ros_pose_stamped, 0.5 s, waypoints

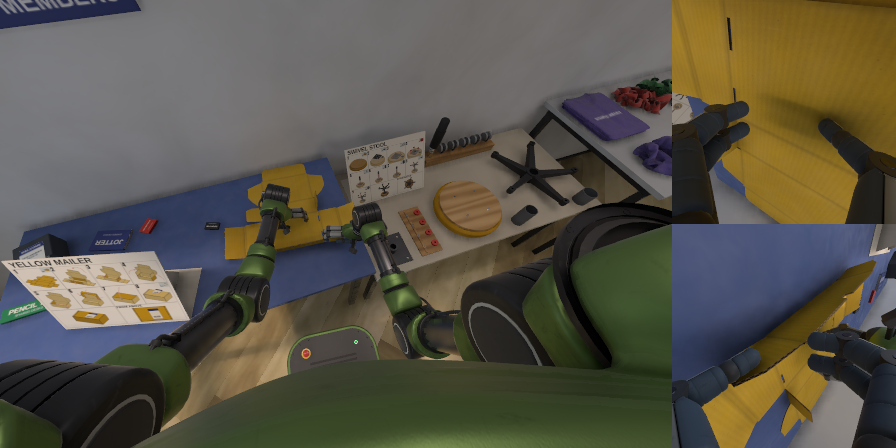R 493 -77 65, 21 70 -68, 8 68 73, 42, tips 0 -30 130, 12 29 131, -12 29 131. L 613 48 37, 15 -42 -89, -9 89 -44, 69, tips 0 44 143, 12 -42 144, -12 -42 144. Base. Camera 93 -14 903, 48 -10 -87, -20 -98 0
right_pose: {position: {x: 0.4926, y: -0.0767, z: 0.0653}, orientation: {x: 0.080, y: 0.914, z: 0.390, w: 0.079}}
right_gripper: {position: 0.0421}
right_thumb: {thumb_x: 0.0000, thumb_y: -0.0303, thumb_z: 0.1297}
right_index: {index_x: 0.0115, index_y: 0.0290, index_z: 0.1307}
right_middle: {middle_x: -0.0115, middle_y: 0.0289, middle_z: 0.1311}
left_pose: {position: {x: 0.6127, y: 0.0483, z: 0.0368}, orientation: {x: -0.059, y: 0.971, z: -0.222, w: 0.066}}
left_gripper: {position: 0.0688}
left_thumb: {thumb_x: 0.0000, thumb_y: 0.0437, thumb_z: 0.1433}
left_index: {index_x: 0.0115, index_y: -0.0422, index_z: 0.1443}
left_middle: {middle_x: -0.0115, middle_y: -0.0422, middle_z: 0.1443}
base: {forward: 0.0000, left: 0.0000, turn_left: 0.000}

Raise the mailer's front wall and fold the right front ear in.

right_pose: {position: {x: 0.5431, y: -0.0581, z: 0.0761}, orientation: {x: 0.015, y: 0.920, z: 0.387, w: 0.054}}
right_thumb: {thumb_x: 0.0000, thumb_y: -0.0302, thumb_z: 0.1298}
right_index: {index_x: 0.0115, index_y: 0.0284, index_z: 0.1308}
right_middle: {middle_x: -0.0115, middle_y: 0.0283, middle_z: 0.1314}
left_pose: {position: {x: 0.6079, y: 0.0475, z: 0.0222}, orientation: {x: -0.060, y: 0.968, z: -0.237, w: 0.060}}
left_gripper: {position: 0.0844}
left_thumb: {thumb_x: 0.0000, thumb_y: 0.0600, thumb_z: 0.1440}
left_index: {index_x: 0.0115, index_y: -0.0424, index_z: 0.1443}
left_middle: {middle_x: -0.0115, middle_y: -0.0424, middle_z: 0.1443}
base: {forward: 0.0001, left: 0.0000, turn_left: 0.000}
